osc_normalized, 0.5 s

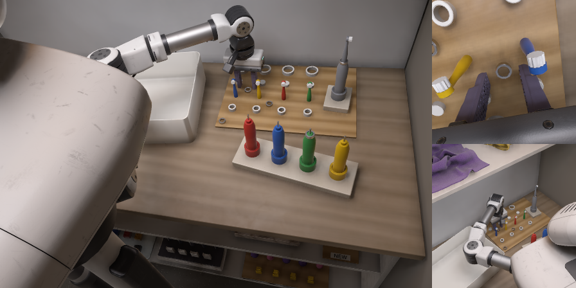R 793 -36 38, 0 -1 -100, -13 99 -1, 37. Base. Camera 52 -391 800, 51 36 -78, 40 -90 -16

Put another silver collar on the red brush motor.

[0.000, -0.002, -0.080, -0.003, -0.006, 0.000, 0.33, 0.000, 0.000, 0.000]
